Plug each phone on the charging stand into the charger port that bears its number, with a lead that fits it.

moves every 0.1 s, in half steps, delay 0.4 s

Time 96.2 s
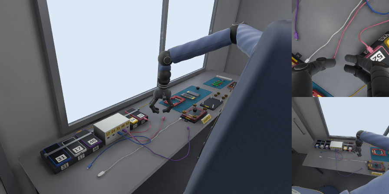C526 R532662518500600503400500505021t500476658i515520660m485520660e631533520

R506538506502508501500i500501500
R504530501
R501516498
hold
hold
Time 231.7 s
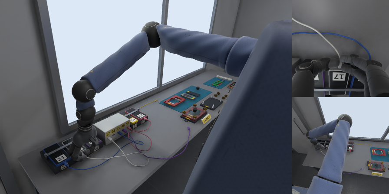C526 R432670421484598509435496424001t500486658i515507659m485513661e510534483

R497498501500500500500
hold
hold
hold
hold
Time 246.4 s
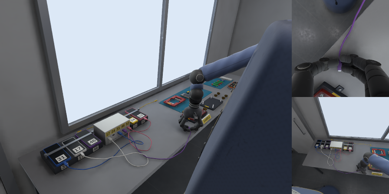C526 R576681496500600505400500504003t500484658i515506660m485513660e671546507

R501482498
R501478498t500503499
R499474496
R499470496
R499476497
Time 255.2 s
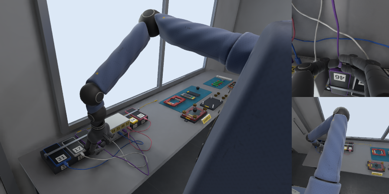C526 R449669434493596528432516428002t500485659i515505659m485513661e507521478

R497500497508504507500
R499500497508504507500
R498500499506502506500
R496500501505500504500
R497500501
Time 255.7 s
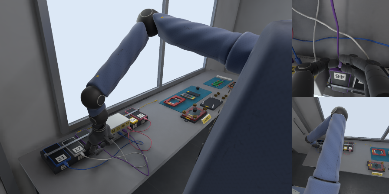C526 R449669434488593533430516430002t500485659i515505659m485513661e504521475

hold
hold
hold
R498498499
R497498503
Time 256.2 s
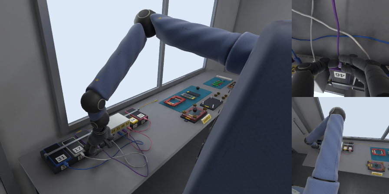C526 R448670435485591537429516432002t500485659i515505659m485513661e502521473

hold
hold
hold
hold
R498498499
R496498501
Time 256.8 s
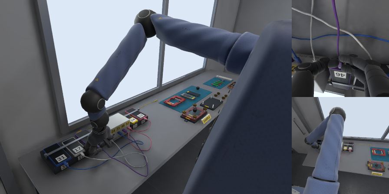C526 R447670436485591537429516432002t500485659i515505659m485513661e503522473

R495498502
R495498502
hold
hold
hold
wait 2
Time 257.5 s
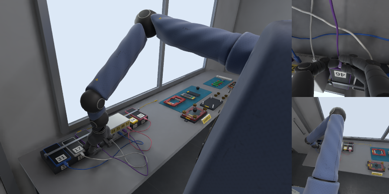C526 R447670436485591537429516432002t500485659i515505659m485513661e503522474

R496498501503500499500
R493498502505500498500t500505497i500497499m500496498
R493498502506500496500
R492498504506500496500
R492498504506500496500
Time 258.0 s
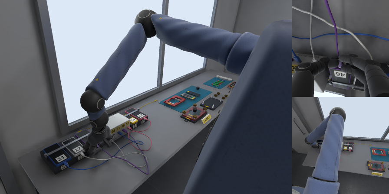C526 R447670436485591538429516432002t500485659i515505659m485513661e502522473

R492498504506500496500
hold
hold
hold
hold
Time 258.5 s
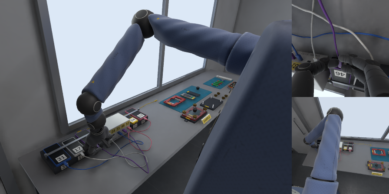C526 R447670437488590542429522433001t500484659i515504659m485512660e498522469

hold
R496498501
R496498499t500504498i500501500m500498499
Rt500500498i500507500m500502499
R498498499t500497499i500512501m500505500
R498496499496500499500t500496500i500513501m500506500
R501496496490498499500i500509501
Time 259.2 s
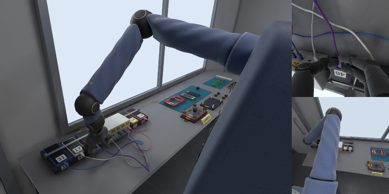C526 R446670437489590543430523433001t500484659i515504659m485512660e498522468

R506494496485496501500
R508494496482496502500e544498549
R505494498480496502500
R503496497478496501500
R503496497478496501500
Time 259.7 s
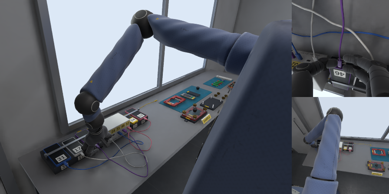C526 R446670437489592538430520431014t500481659i515518660m485518660e503522473

R503496497478496501500
R504496495480498502500
R506496496482498502500
R504496495487498502500
R504494495
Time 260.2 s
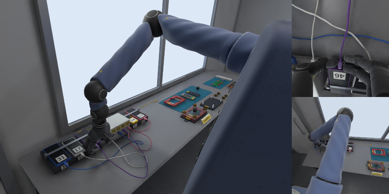C526 R447669436487597520433506426016t500480659i515519660m485518660e516523487

R500494494497500501500
R499496496498500499500
hold
R501498498
hold
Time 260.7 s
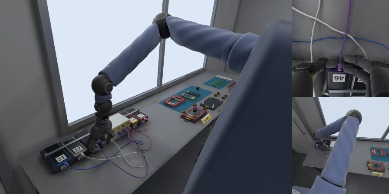C526 R448669435485599508434496425016t500480659i515519660m485518660e523525493

R498504493e493504495
R495508490e488506492
R493506495
R493500502
R493492502
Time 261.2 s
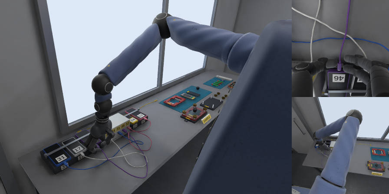C526 R448669434486599507434496425016t500480659i515519660m485518660e522525493

R491490501
R487490506
R483494511
R480496514
R481498512
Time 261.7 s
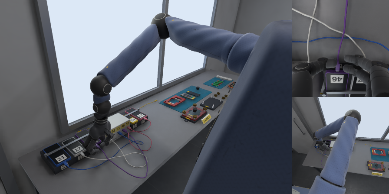C526 R447669434486599507434496425016t500480659i515519660m485518660e521525492

Rt500502499
hold
R489494507
R497492501
R506490496500498500500t500503499
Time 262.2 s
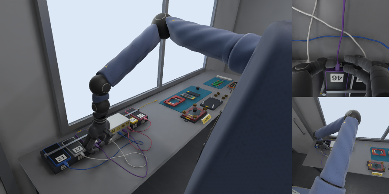C526 R446669435487599507433496426017t500479659i515519660m485518660e521525492

R514484490499498497500
R517474487497498490500e499478496
R515464488496500488500t500499500
R510466489496500488500
R509476493497500490500
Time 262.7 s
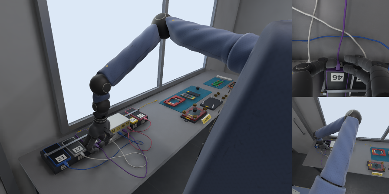C526 R447668434487599506433496425015t500481658i515519660m485518660e522525493

R505488498498500495500
hold
R501498498
hold
R501494496
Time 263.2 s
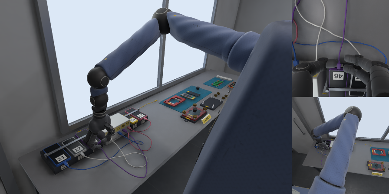C526 R451662432495600503433499425016t500480658i515519660m485518660e522519491

R506480502500502500500t500502499i500498499m500498499
R512464513500504500500t500500501i500500501m500499500
R525450530500510500500t500501500i500499500m500499500
R538444547501516498500t500503499i500497499m500498499e557464531
R552458563501520498500t500501500i500499500m500499500e568472537
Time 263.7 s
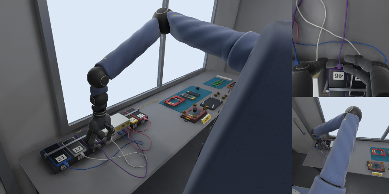C526 R451660433496600503433499426015t500481658i515518660m485518660e523518492

R561478573501524498500e580488545
R566492578500526500500e587500548
R565498580500526500500e587504543
R565498580499526497500e589508542
R565496580501526498500t500499500e590508538
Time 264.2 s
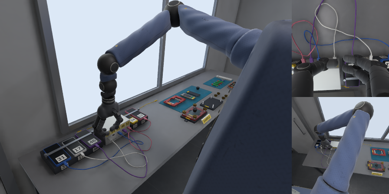C526 R463649448496600503422499437012t500482658i515517660m485517660e541511501

R568496579501526498500e590506534
R568498579501526498500e591506530
R566498578501526498500e589506525
R566498578501526498500e591510524
R565496580500526500500e593512520
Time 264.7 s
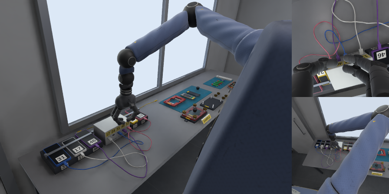C526 R482649471498600503409499459013t500482658i515517660m485517660e566511513

R565496580500526500500e590510515
R567498581501526498500e591516513
R566498578501526498500e595540514
R560496583501526498500e587544512
R556498588501526498500e568528505
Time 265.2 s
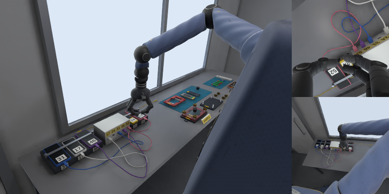C526 R500649493498600503401499483013t500481658i515517660m485517660e593513518

R543496594503528499500e552514502
R530496595502528501500e536512500
R520496598500526500500e519512500
R515498601500526500500e508510501
R513496602503526499500e499510502
